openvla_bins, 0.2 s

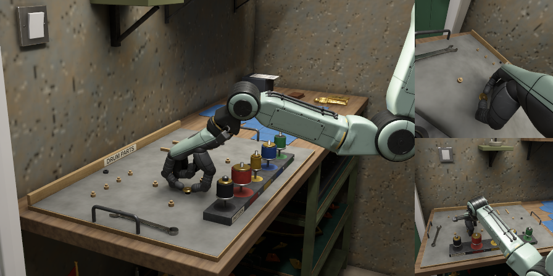R -46 126 1212, -2 95 31, -93 -13 34, 8, tips 23 36 128, 24 74 130, 8 53 82, -13 49 74. Base. Camera 514, 1 -95 -31

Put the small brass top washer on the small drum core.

128 120 126 128 128 128 9 128 129 128 128 128 128 128 128 127 128 129 127 128 128 128
